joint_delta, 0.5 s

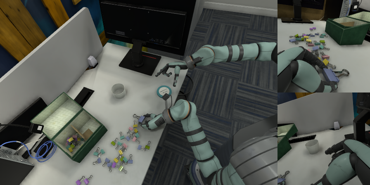R joints 80 11 -66 65 -93 28 -149, 512 248 105, -44 74 -50, 86 51 0, 61, tips 13 -10 103, 13 89 104, 5 37 63. L joints 5 0 2 122 -23 -111 165, 404 410 10, 65 47 -60, 58 -82 -1, 16, tips 14 -19 105, 13 -59 106, 5 -36 63. Torso joints 166. Camera 111 457 676, 55 -10 -83, -33 -94 -11

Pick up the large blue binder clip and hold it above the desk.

R500503500503500500501476t500519501i500486501m500499500 L499514494550536487461484t500489498i501513496m500500496
